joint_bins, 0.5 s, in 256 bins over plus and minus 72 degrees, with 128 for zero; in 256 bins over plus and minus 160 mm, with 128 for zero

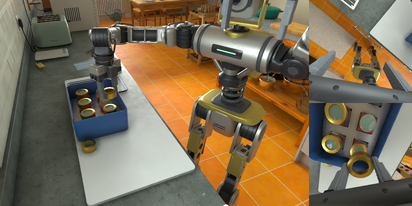R joints 85 60 -71 103 -89 105 -51, 432 -295 174, 0 0 -100, -100 -7 0, 52. L joints 163 21 -132 73 -28 108 -144, 369 163 480, 0 0 -100, 0 -100 0, 110. Torso joints 471. Base. Camera 878 343 615, -62 -56 -54, -67 74 -1

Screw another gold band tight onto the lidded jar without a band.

119 151 128 132 126 119 82 100 128 128 128 128 128 128 128 255 128 128 128 128
